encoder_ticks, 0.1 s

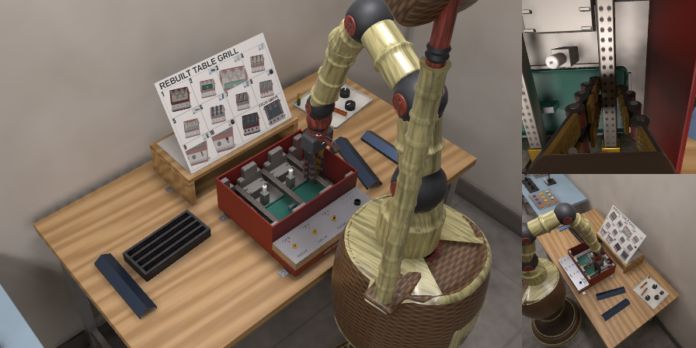R joints 22 14 46 99 1 19 -16, 456 -169 80, 1 0 -100, -12 -99 0, 22. Torso joints 293. Base. Camera -389 1013 1503, 48 -53 -70, -74 -67 0
2298,2209,2577,3179,2061,2264,1867,22,293,0,0,2048

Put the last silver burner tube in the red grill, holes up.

2297,2209,2576,3179,2059,2265,1869,29,293,0,0,2048
